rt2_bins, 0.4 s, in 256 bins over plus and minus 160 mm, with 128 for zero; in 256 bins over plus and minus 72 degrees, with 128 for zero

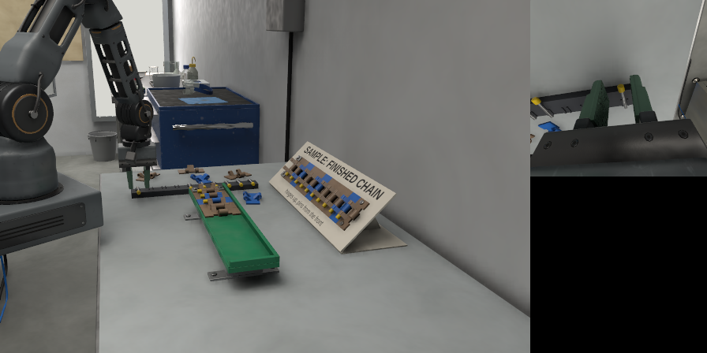R 384 83 52, -1 -1 -100, -87 49 0, 30. Base. Camera -300 -1019 459, 70 65 -29, 69 -72 2

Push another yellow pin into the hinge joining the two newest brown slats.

0 128 128 123 128 128 128 172 128 128 128
